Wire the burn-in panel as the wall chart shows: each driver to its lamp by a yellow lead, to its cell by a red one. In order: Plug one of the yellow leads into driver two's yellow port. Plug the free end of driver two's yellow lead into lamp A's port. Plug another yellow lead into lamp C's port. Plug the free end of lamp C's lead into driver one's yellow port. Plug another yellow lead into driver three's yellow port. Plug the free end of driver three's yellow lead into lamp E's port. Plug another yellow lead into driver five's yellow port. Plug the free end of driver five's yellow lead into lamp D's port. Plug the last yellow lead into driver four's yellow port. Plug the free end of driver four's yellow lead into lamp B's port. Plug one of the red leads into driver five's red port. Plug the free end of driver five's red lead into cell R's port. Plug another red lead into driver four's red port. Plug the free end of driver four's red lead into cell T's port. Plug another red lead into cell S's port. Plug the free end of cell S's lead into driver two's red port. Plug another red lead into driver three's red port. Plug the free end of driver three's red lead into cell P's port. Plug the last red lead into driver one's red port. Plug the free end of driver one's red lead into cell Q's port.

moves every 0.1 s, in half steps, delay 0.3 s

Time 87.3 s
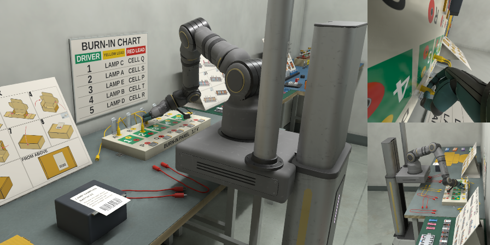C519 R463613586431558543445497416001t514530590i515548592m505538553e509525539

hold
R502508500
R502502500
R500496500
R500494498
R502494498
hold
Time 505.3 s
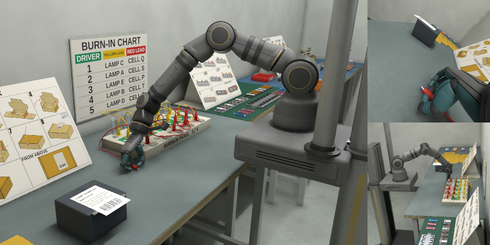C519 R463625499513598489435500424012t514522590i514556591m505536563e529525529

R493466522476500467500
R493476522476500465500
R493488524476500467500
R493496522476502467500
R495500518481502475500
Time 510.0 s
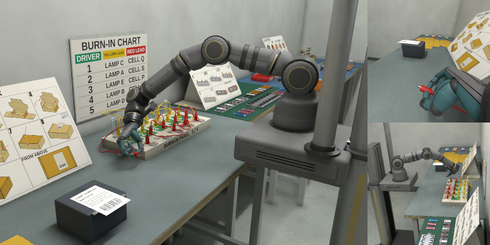C519 R465615501544578456426504433002t515528590i515548591m506537554e526536531

hold
R502486502502504502500t502516490i503484489
R504472502508506508500t502515491i503485490
R506444510517512515500t502514492i503486491
R511420517525514521500t502513493i502487492
R515402529529518525500
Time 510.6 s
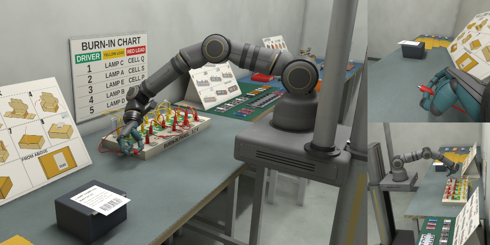C519 R465613502544578456425504434002t515528590i516548591m506537553e527535531

R518396537533520524500
R520404547533520524500t502512493
R523418553535520522500i502488493
R525444557537520522500
R525468557537520522500
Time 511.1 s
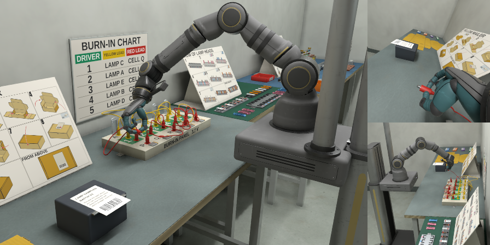C519 R466596507525592468417504444002t515528590i516548591m506537553e537511530

R523486557537520520500
R523496557539520518500
R521498557539520518500
R523500555541520518500
R523500555541520516500
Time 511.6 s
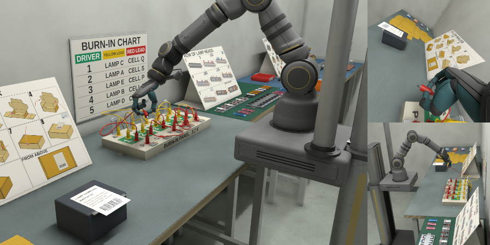C519 R471587519506600492409502459002t515528590i515548591m506537553e552495525

R523500555541520514500t501512494
R521500555541520512500
R521502557543520512500
R521504555543520510500
R519504555543520510500
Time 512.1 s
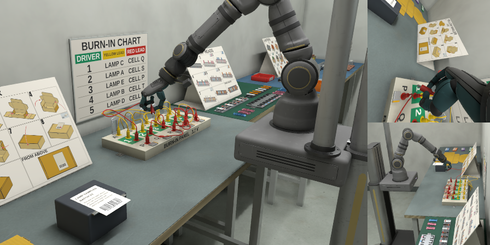C519 R475587532495597522404501473002t515528590i515548591m506537553e560490521

R519506555542520508500
R519516555544522506500e475510473
R516534549544520504500e455522480
R514554539544520504500
R509572526544520502500
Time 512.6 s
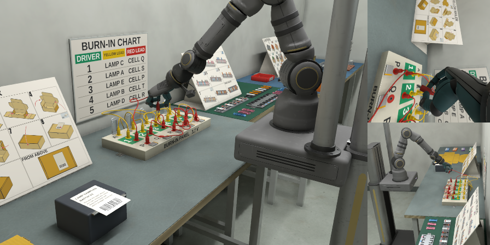C519 R479587545493585551401499488002t515528590i515548591m506537553e561489512

R505580516540518502500
R502576508532514500500
R502566504522510501500
R502546500512506499500
R500530500
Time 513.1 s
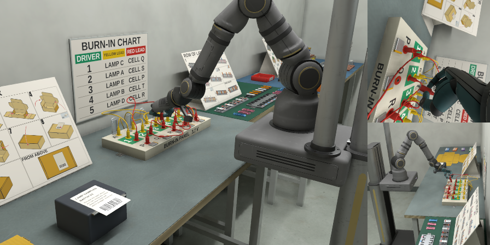C519 R481599552501565576400499502002t515528590i515547591m506537553e547498507

R500514500
hold
hold
hold
R500504502
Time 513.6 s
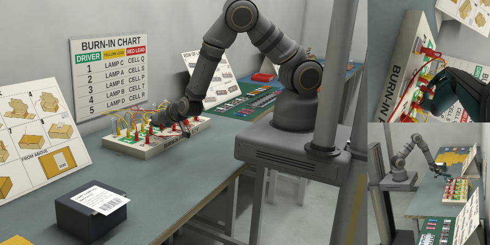C519 R482607553504559581400499506002t515528590i515548591m506537553e538507503

R500508502
R500512502502500498500
R500514502
R500516502
R500516502
R500514502
R500512502
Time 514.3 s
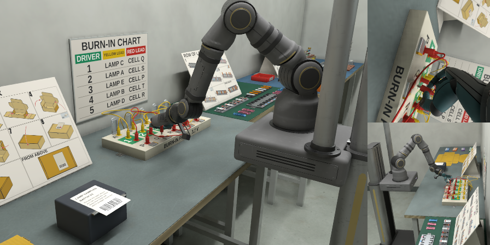C519 R482609553504558581400499506002t515528590i515548591m506537553e537508503

R502510500
R502510500
R502510498
R502510498
hold
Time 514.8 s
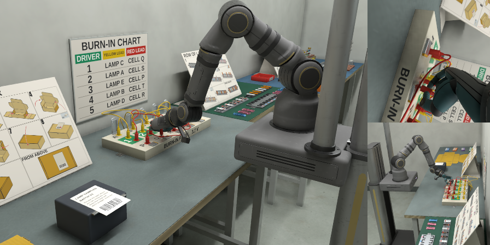C519 R481612553504558581400499506002t514528590i515548591m506537553e535510503

hold
hold
hold
R504508500t504516491i504484488
R504510500t504518490i504482487
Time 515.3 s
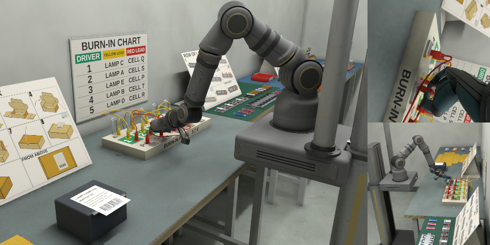C519 R481612552504558581400499506002t513528589i515548591m506537553e535511502

R504512498
R504514498
R504516500
Rt505518490
R504512502
hold
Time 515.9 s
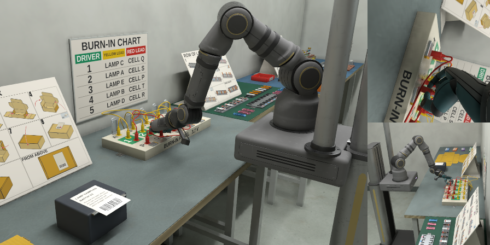C519 R481613552504558581400499506002t513529589i515548591m506537553e534511502

hold
hold
R504504500
R502502500
R502498500
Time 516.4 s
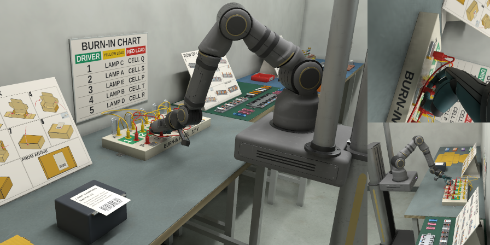C519 R481613552504558581400499506002t513528590i515548591m506537553e534512502

hold
R502498500
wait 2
R502498500
R502496500
hold
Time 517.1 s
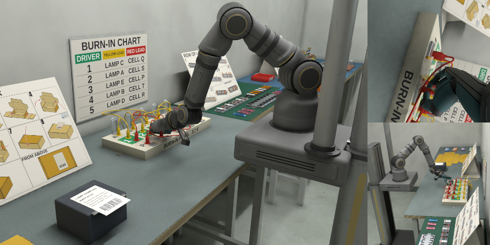C519 R481613552504558581400499506002t514528590i516548592m506537553e534512502

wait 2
R502504500
R502510500
R502516500
R504520500
hold
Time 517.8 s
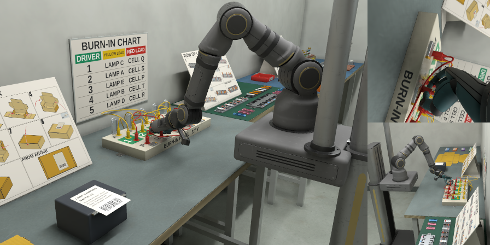C519 R481613552504558581400499506002t515528590i515548592m506537553e534511502

R502518502
R502516502
hold
hold
R502510500
R502506500
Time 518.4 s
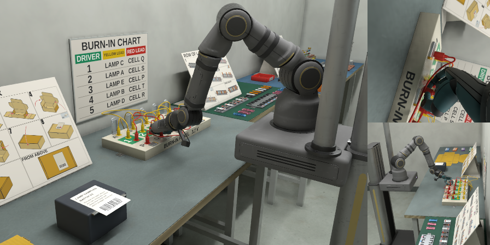C519 R481614552504558581400498506002t512529589i515548592m506537553e534513502

hold
R502506500
hold
hold
R500500502500500500500
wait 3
R500500502
Rt503518489
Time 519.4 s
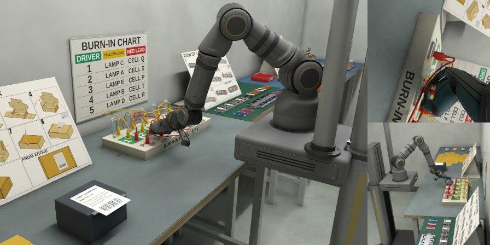C519 R481614552504558581400499506002t513529590i515548592m506537553e534512502

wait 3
Rt502510495i502490494
Rt501500500i500499500
Rt500499500i500501500
Rt500498500i499502500
Rt500498500i500502500
Rt500497500i500503500
Rt500493501i499507499m500499504
Rt500496500m500499506
Rt501499500m500499506
Ri500501500m500500505
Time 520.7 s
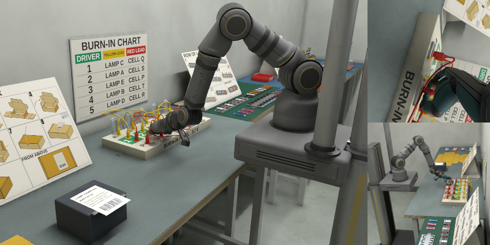C519 R481614552504558581400499506007t513525590i515551592m506537553e534512502

R500496498m500500504
R502494494
R501480488
R501458482
R501430480
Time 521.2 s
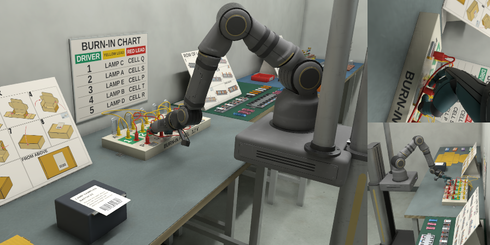C519 R481614552504558581400499506012t514522590i514557591m506536560e534512502

R501408480
R501394484498502498500m500500501
R499392488494506500500
R499402486490512500500
R499424478484520501500
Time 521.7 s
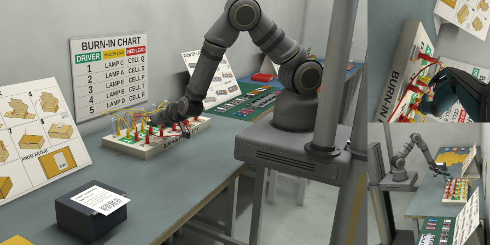C519 R481603548504558581400499505012t514522590i515557591m506536562e541504501

R498450460478526503500
R499474442474530503500
R500490424474530505500
R502496410474532505500
R501498402474532507500
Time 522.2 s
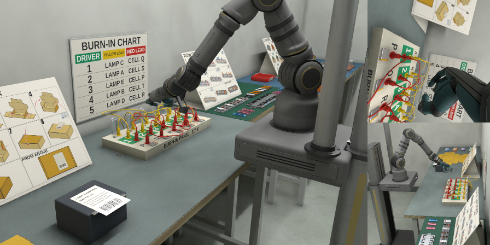C519 R481585543511565575401499515012t514523590i515556591m506536563e554493503

R503498400474532509500
R503498400474530509500
R505500402476530509500
R504498410480526509500
R504498424484520509500
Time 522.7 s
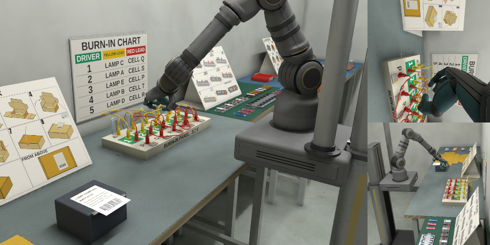C519 R482584524523579557407499538012t514523590i515556591m506536563e555493501

R503498440490512506500
R502500460
R501500476498502500500
hold
hold
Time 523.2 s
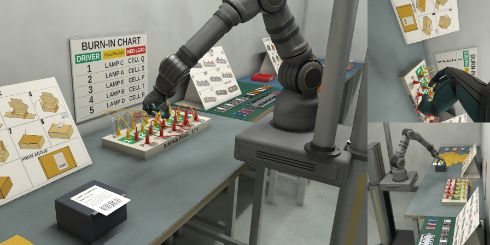C519 R483584504526587542416499553012t514523590i515556591m506536563e553495497

hold
hold
hold
hold
hold
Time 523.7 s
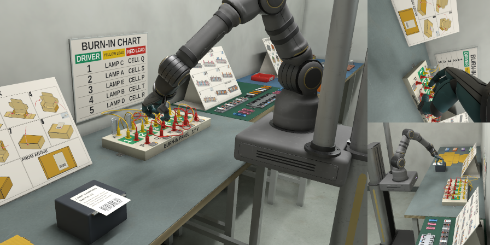C519 R483584501526588541416500554012t514523590i515556591m506536563e553496496

hold
hold
hold
hold
hold
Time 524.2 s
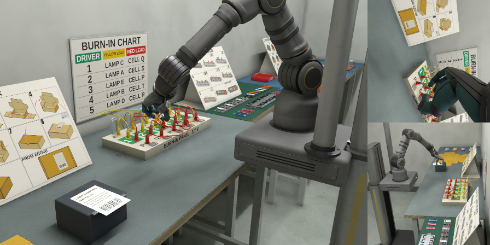C519 R483584501526588541416500554012t514523590i515556591m506536563e553496496

done
